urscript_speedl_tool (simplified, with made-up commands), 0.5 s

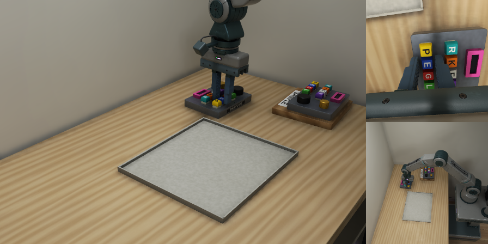R 107 456 1039, 0 100 0, -76 0 65, 24. Base. Camera 1318, 1 45 89, 100 -2 0

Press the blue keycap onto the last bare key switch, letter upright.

speedl(in_tool([0.099, 0.024, -0.033, 0.00, 0.00, 0.00]), a=5)
rq_move(176)
set_base([0.000, 0.000, 0.000])
